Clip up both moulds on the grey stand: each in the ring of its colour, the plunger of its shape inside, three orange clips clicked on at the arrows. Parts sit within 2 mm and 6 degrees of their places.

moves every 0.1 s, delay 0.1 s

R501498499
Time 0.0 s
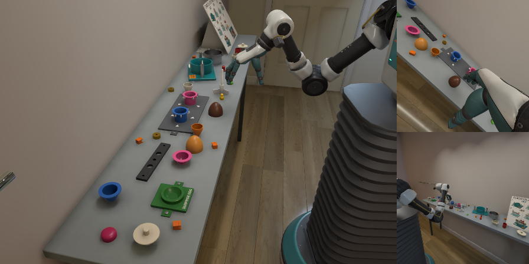C533 R540617512500600500400500507096t515488623i521606624m504606625r487607622l472604602e612626534

Rm500498500
Ri498500500m500481499r500489501l500498501
Ri496500500m500456485r500458494l502476507
Ri495500500m502446462r502437467l506446496
Rm502461457r503451448l507440468
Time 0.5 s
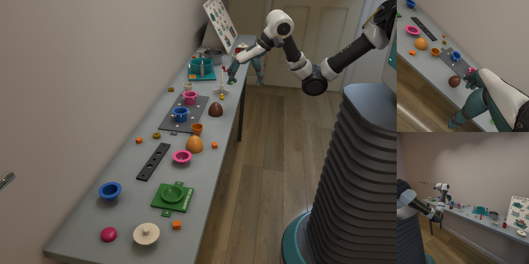C533 R540617512500600500400500507080t515488623i517606624m504560608r488560612l474575609e612626534

Ri498500500m502484470l505463455
Rl501490466
Rm500499494l500500486
Rm500500496r500500498l500502495
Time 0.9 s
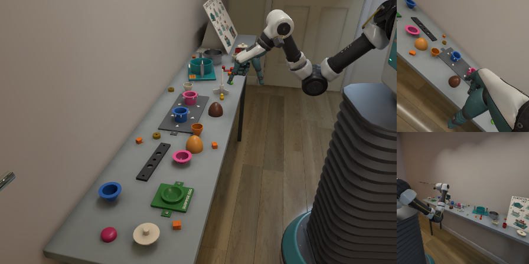C533 R540617512500600500400500507072t515488623i515605624m506544577r490539570l478538563e612626534

Rm500500497r500501496l500501497
R501499498r500501496
R501499497498500501500r500500498
R501500495497500502500r500500499
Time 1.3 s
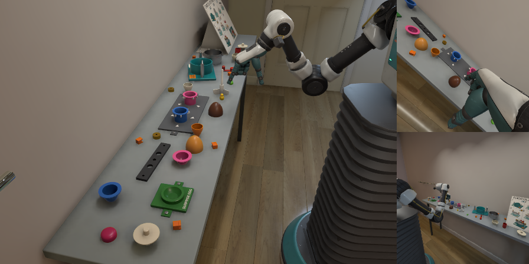C533 R540617511500600499400500507072t515488623i515606624m506544574r490540567l478539560e612626534

R501500494495500503500
R501500492494500503500
R502500491492500503500
R503500489491500504500
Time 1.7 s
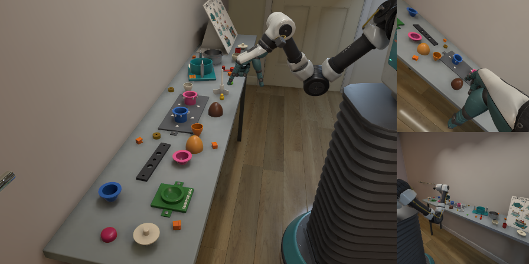C533 R539618508496599491400496507072t515488623i515606624m506544574r490540566l478539560e615627536

R504500487489500504500
R504499485486500504500
R506498483484500504500
R508496481482500504500
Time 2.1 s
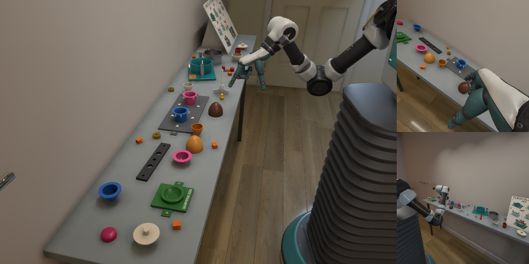C533 R541618502490596473401492508072t515488623i515606624m506544574r490540566l478539560e621629539

R510495480480500503500
R512493479477500502500
R514489479474501500500
R517486479472501499500
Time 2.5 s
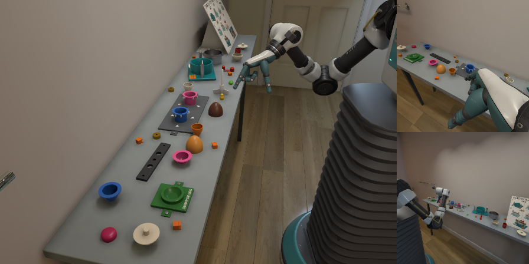C533 R545615493487583445401492511072t515488623i515606624m506544574r490540566l478539560e628630544

R518483481470501497500
R520479482467502495500
R521474485464503493500
R521471489462503491500
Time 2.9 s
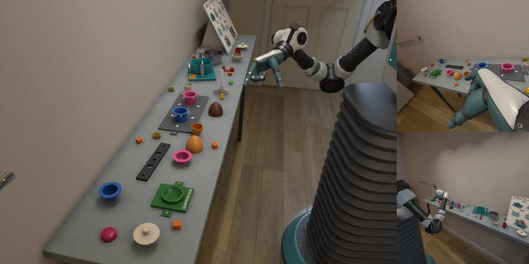C533 R552606485489552415401504515072t515488623i515606624m506544574r490540566l478539560e638630550

R520469494460503488500
R518466500459503485500
R515464506457504482500
R512464513455505479500
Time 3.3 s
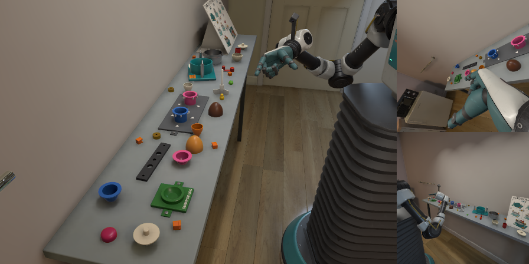C533 R559591485489500401405531510072t515488623i515606624m506544574r490540566l478539560e649628556

R507465521453506477500
R502468528452506475500
R496472535452507474500
R492478540451508473500
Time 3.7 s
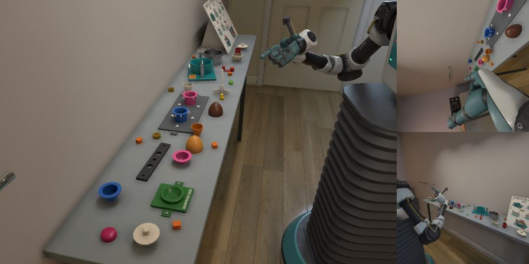C533 R560577497471446421421560487072t515488623i515606624m506544574r490540566l478539560e659622563

R488484545451509472500
R485492549450509472500
R483499551450510473500
R483507552450512474500
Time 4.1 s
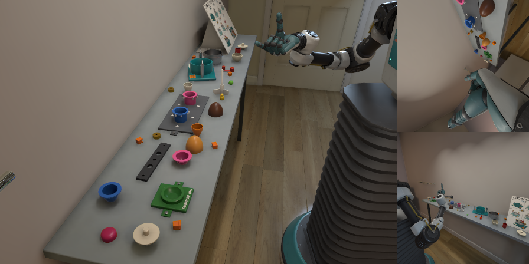C533 R553572518439426473443565451072t515488623i515606624m506544574r490540566l478539560e667617568

R484515551450514474500
R486523550451515475500
R488529548452516476500e505504496
R491535545453518477500
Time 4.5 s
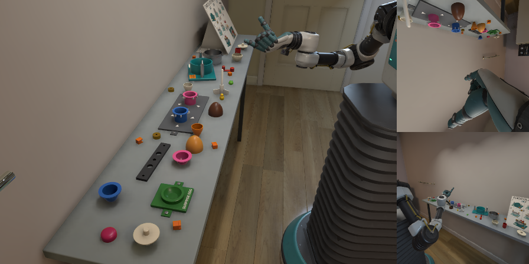C533 R547582542417454531449540424072t515488623i515606624m506544574r490540566l478539560e670615569

R493539540455519479500
R494540536457520481500
R494540532459521483500
R494539528461521484500
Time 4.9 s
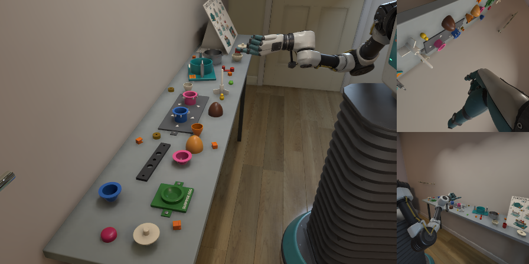C533 R545601559425506566435508425072t515488623i515606624m506544574r490540566l478539560e667621563

R492537522463521485500
R491534515466520487500
R489531506467519488500
R487527498469516488500
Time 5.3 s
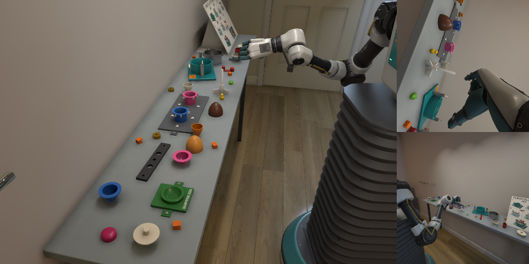C533 R542617566449553568416489446072t515488623i515606624m506544574r490540566l478539560e655630553

R486522490471513488500
R486517483474511489500
R486513477477508489500
R486508472480506489500
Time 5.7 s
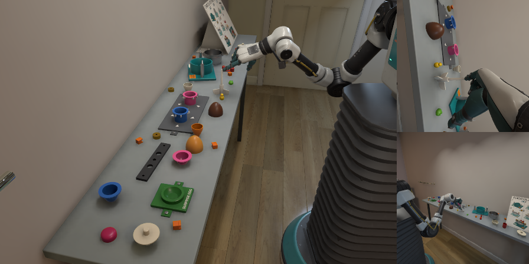C533 R537627560470582549407486465072t515488623i515606624m506544574r490540566l478539560e638634542

R486503469483503490500
R488499467487500491500
R490496468490498493500
R492493470494497494500
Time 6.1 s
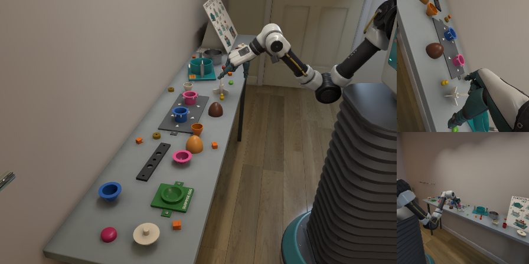C533 R532628547481593532405492469072t515488623i515606624m506544574r490540566l478539560e623634530

R493491473497496495500
R495491476499495496500
R496491479500495497500
R497491482501495498500
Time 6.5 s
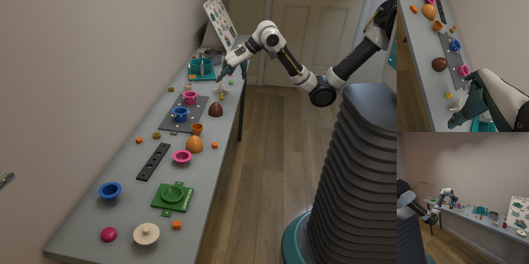C533 R530626537485595528407496463072t515488623i515606624m506544574r490540566l478539560e615632519

R498491484501496498500
R499492486502496499500
R499493488502497499500
R500495491501498499500
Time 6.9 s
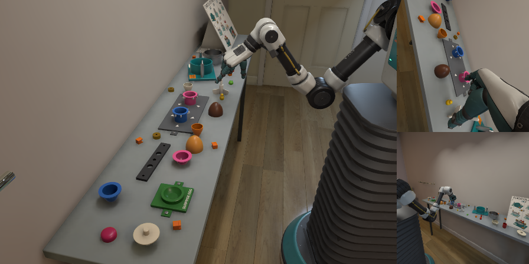C533 R529623532485594530409499458072t515488623i515606624m506544574r490540566l478539560e611630513

R500495493500498499500
hold
R501497497
hold
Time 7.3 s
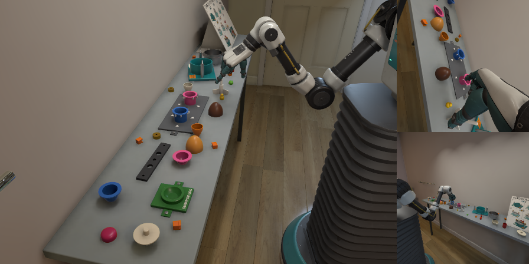C533 R528622530486595529410500457072t515488623i515606624m506544574r490540566l478539560e609630511

hold
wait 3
R501497499
R501496498
hold
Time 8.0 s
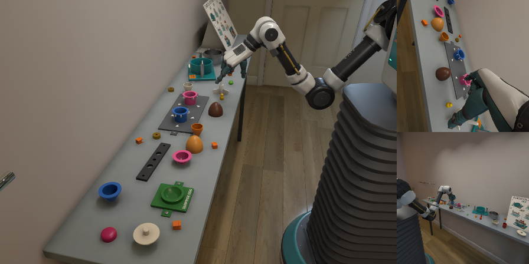C533 R529622530486595529410500457072t515488623i515606624m506544574r490540566l478539560e609629511

hold
hold
B501502500
B503507499
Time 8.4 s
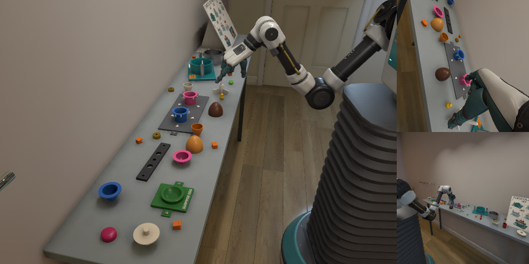C533 R528622530486595529410500457072t515488623i515606624m506544574r490540566l478539560e609629510

R501499498501500500500 B506514497
B510522495
B514530494
B517537493
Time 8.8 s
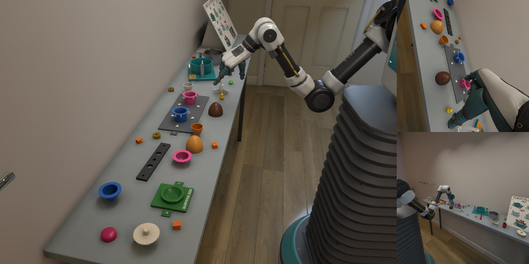C533 R525622523486594530409500458072t515488623i515606624m506544574r490540566l478539560e605629501

B520543491
B522547490
B524552489
B526557489
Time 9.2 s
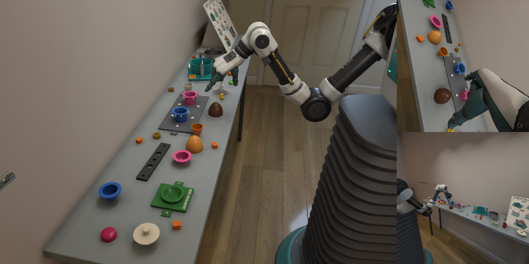C533 R516622507487594530408500461072t515488623i515606624m506544574r490540566l478539560e595629483

B528559488
B529562488
B529563487
B529563487
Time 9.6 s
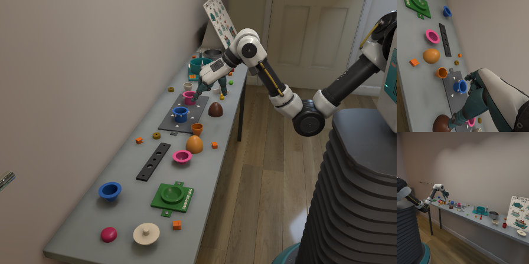C533 R503622486488594531407500464072t515488623i515606624m506544574r490540566l478539560e582629460

B529563487
B528561488
B527559488
R501498500 B526556489
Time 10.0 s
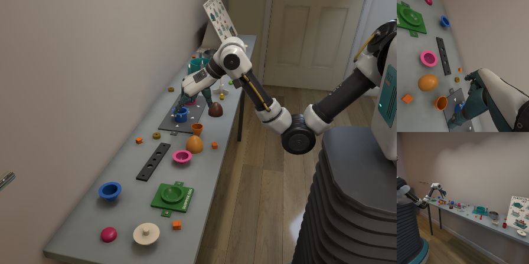C533 R489622466490594532405500468072t515488623i515606624m506544574r490540566l478539560e567629437

B524551490
B522546490
B519541491
B516536493
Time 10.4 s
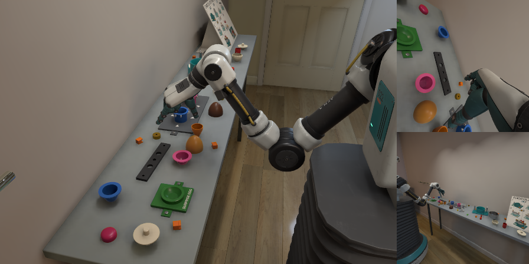C533 R478622452491594532404500471072t515488623i515606624m506544574r490540566l478539560e555629421

B513529494
B510521496
B506513497
B502506499
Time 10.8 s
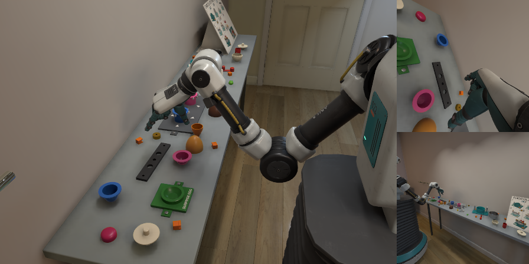C533 R473622444491594532404501472072t515488623i515606624m506544574r490540566l478539560e549629412

hold
hold
hold
hold
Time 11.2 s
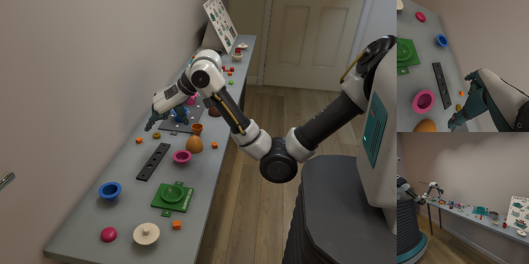C533 R473622445491594532404500472072t515488623i515606624m506544574r490540566l478539560e549629412

hold
hold
hold
hold
R507504496t500509502i500492502
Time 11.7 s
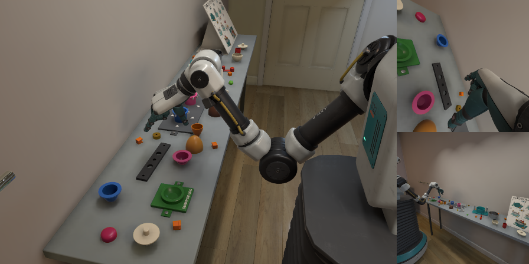C533 R473622444491594532404500472072t515488623i515606624m506544574r490540566l478539560e549629412

R515511492t500512502i500489502
R523521487t500513501i500487501
R527526486t500504501i500496501l501500499
R522526488t500515501i500485501m500500497r500500498l501500498
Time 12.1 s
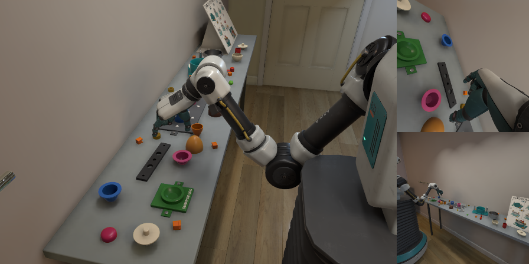C533 R479628441491594532404500472052t515501625i515592626m506544574r490540566l478539560e558635406

R513521493500501500500t500501499i500498499m500499500r499500500l501500500
R505513496t500497499i500502499m500500501r500500501l500500501
Rt500494499i500506499r500500501l500500501
Rt500499499
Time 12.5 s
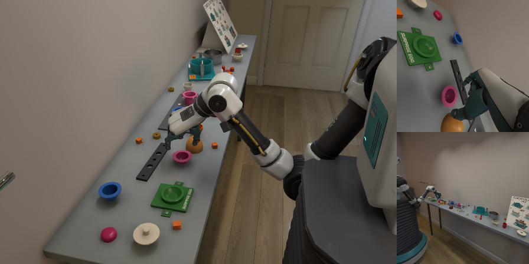C533 R484636438491594532404500473049t515503625i515590626m506543574r490540566l479539560e564638403

R501498499
hold
R501502499
R501508499
R501514498
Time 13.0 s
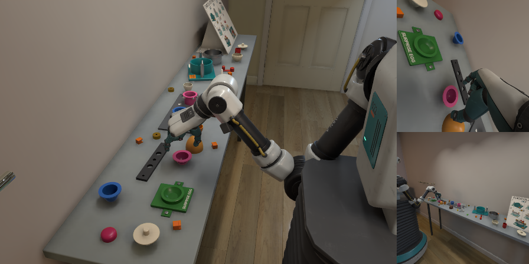C533 R484637438491594532404500473049t515503624i515590626m506544575r490540566l479539560e565638402

R501515498
R501513498
R501509499
R501506499
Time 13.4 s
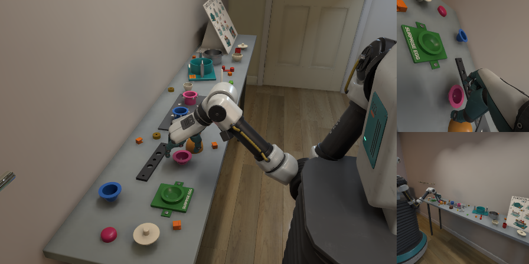C533 R484643438491594532404500473049t515503624i515590626m506544575r490540566l479539560e569640402

R501503499
hold
hold
Rt500506500i500495500
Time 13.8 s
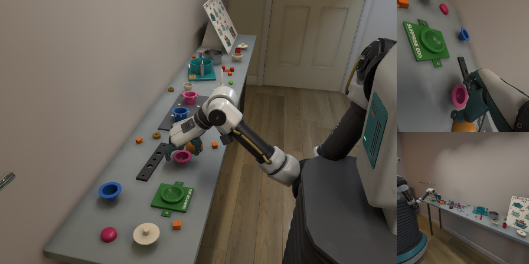C533 R484645438491594532404500473049t515503624i515590626m506544575r490540566l479539560e570640401

Ri500490500
Rt500506500i500496500
Rt500505500i500496500
Ri500497500m500500499r500500499l500500499
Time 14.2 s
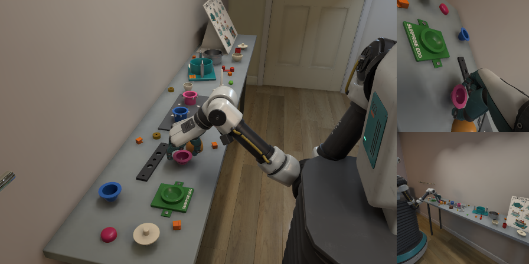C533 R484645438491594532404500473038t515510624i515583626m506544575r490540566l479539560e570640401

Rt500503500m500500497r500500497l500500498
Rt500503500i500497500l500500497
Rt500504500i500497500m500500497r500500497
Ri500496500m500500497r500501498l500501498
hold
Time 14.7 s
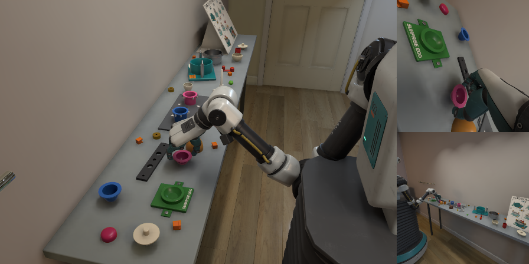C533 R484645438491594532404500473036t515511624i515582626m506544570r490541562l478540556e570640401

hold
Rr500500499
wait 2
R501488500
R501477502
R501466510
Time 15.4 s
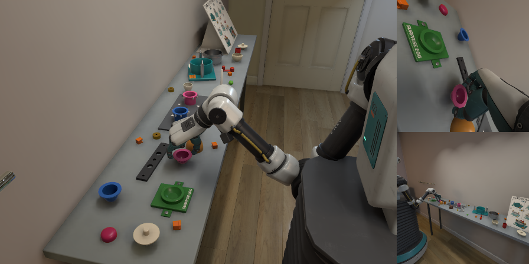C533 R484640439491594532404500473036t515511624i515582626m506544569r490541561l478540556e567639403

R501463520
R502465534
R503472544500499500500
R503481550
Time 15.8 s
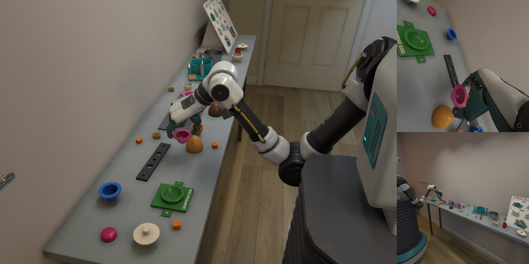C533 R485628451491594532404500472036t515511624i515582626m506544569r490541561l478540556e565635424

R503486552
R503490553
R503492553
R503495553
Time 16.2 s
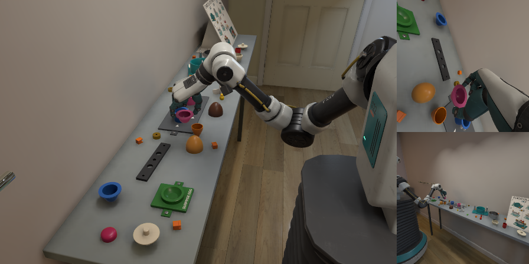C533 R486624473491594532404500472036t515511624i515582626m506544569r490541561l478540556e576623453

R503496553
R503498554
R502499553500500501500
R502500553
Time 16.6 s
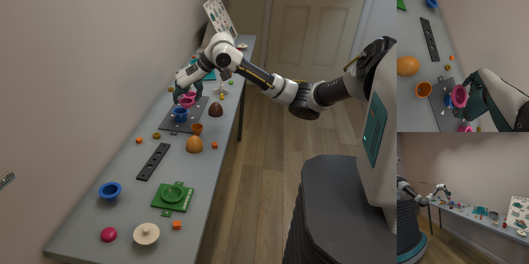C533 R487624495491595531404500472036t515511624i515582626m506544569r490541561l478540556e582611466

R503501554
R503502554
R503503553
R502505550
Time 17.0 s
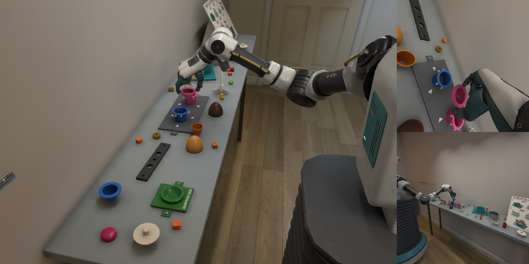C533 R488626517491595531404500472036t515511624i515581626m506544569r490541561l478540556e579604471

R502506546
R502508536
R502508524
R502506511
